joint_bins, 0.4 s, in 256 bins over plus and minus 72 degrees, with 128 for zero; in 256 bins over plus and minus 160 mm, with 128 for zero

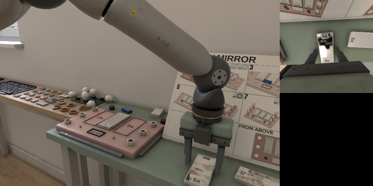R joints -2 57 -2 69 2 55 -52, 694 14 745, 0 0 -100, 80 -60 0, 61. Torso joints 419. Base. Camera 489 -390 1061, 12 95 -30, 99 -13 -1

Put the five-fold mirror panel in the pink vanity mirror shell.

128 129 128 128 128 127 128 141 128 128 128 128
